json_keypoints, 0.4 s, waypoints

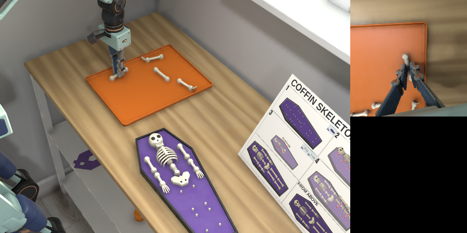R 543 105 829, 0 0 -100, -19 98 0, 10. Base. Camera -65 -1081 1930, 41 57 -71, 81 -58 1
{"arm": {"points": [543.0, 104.5, 948.9, 545.6, 90.2, 828.8, 540.0, 119.3, 828.9]}, "base": [0.0, 0.0, 0.000]}

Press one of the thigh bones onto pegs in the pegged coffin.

{"arm": {"points": [542.6, 102.3, 967.8, 544.3, 92.6, 847.8, 540.5, 112.5, 847.9]}, "base": [-0.1, 0.1, 0.000]}
